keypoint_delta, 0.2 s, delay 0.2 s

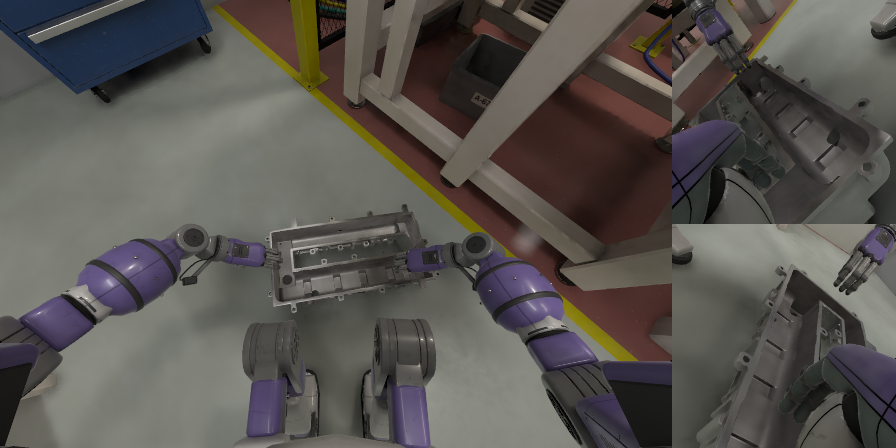R 232 704 128, 0 100 6, -100 0 -1, 64, tips 15 7 124, 21 86 125, 4 87 125, -12 87 122. L -227 685 134, 0 100 1, -100 0 -1, 92, tips 15 7 124, 21 -100 125, 4 -100 125, -13 -100 122. Base. Head 0 69. Camera 859, 0 93 36, 100 0 0

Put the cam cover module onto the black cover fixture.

R500500500495500500504500500t500500500i500500500m500500500r500500500 L500500500496500500505500500t500501500i500500500m500500500r500500500 B513461532
